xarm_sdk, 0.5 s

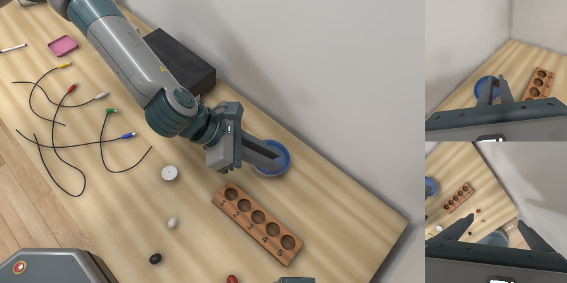R 722 31 225, 0 0 -100, 0 -100 0, 128. L 774 362 70, 76 -3 -65, -3 -100 0, 17. Camera 653 92 611, -2 50 -86, 100 1 -1
right.set_servo_cartesian([722.2, 31.1, 225.2, 179.9, 0.1, -0.1])
right.set_gripper_position(850)
left.set_servo_cartesian([774.4, 362.3, 70.4, 179.6, -49.8, -1.6])
left.set_gripper_position(113)

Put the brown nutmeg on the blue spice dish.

right.set_servo_cartesian([722.2, 31.2, 225.1, 179.9, 0.0, -0.1])
left.set_servo_cartesian([776.0, 396.9, 57.4, 179.7, -49.8, -1.6])
left.set_gripper_position(106)
